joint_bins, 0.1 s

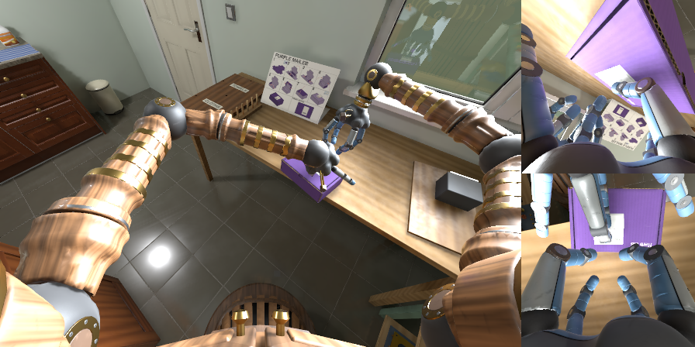R joints 51 83 -88 80 102 -95 34, 715 -330 976, -22 26 -94, 97 -5 -24, 63, tips 0 -41 179, 41 0 179, 0 42 179, -41 1 179. L joints 5 85 -105 104 39 -64 69, 658 -269 937, 55 -38 -74, -49 57 -66, 20, tips 0 22 178, 143 0 160, 0 -18 179, -145 0 158. Torso joints 321. Base. Head 0 52. Camera 113 -4 1558, 61 0 -79, 0 -100 0

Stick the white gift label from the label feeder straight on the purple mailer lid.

128 128 128 128 128 128 128 82 128 128 128 128 128 128 128 128 128 128 128 128 129 129 129 129 129 127 128 31 128 128 128 128 128 128 128 128 128 128 128 128 128 128 128 128 128 128
